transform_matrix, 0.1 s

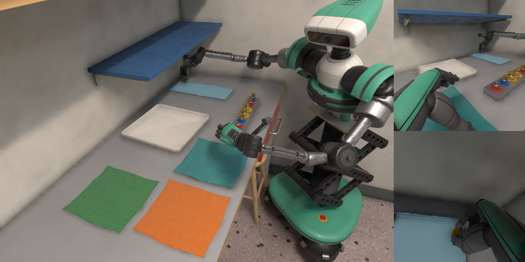R 522 -773 26, 21 7 -98, 35 -94 1, 4, tips 15 33 124, 16 61 125, 7 44 64, -10 41 57, -21 41 52. L 581 34 115, -40 -54 -74, -45 82 -35, 96, tips 15 12 123, 21 -106 124, 4 -106 125, -12 -107 122, -28 -104 102. Base. Camera 1023 831 760, -28 -78 -56, -93 36 -5
right matrix: 0.914 0.347 0.209 0.522 0.341 -0.938 0.066 -0.773 0.219 0.011 -0.976 0.026; gripper: 0.004; thumb: 0.015 0.033 0.124; index: 0.016 0.061 0.125; middle: 0.007 0.044 0.064; ring: -0.010 0.041 0.057; little: -0.021 0.041 0.052
left matrix: -0.795 -0.453 -0.404 0.581 -0.194 0.821 -0.538 0.034 0.575 -0.349 -0.740 0.115; gripper: 0.096; thumb: 0.015 0.012 0.123; index: 0.021 -0.106 0.124; middle: 0.004 -0.106 0.125; ring: -0.012 -0.107 0.122; little: -0.028 -0.104 0.102
base: 0.000 0.000 0.000

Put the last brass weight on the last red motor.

right matrix: 0.914 0.347 0.209 0.521 0.341 -0.938 0.066 -0.773 0.218 0.011 -0.976 0.038; gripper: 0.000; thumb: 0.017 0.047 0.120; index: 0.018 0.049 0.122; middle: 0.007 0.045 0.062; little: -0.021 0.041 0.051
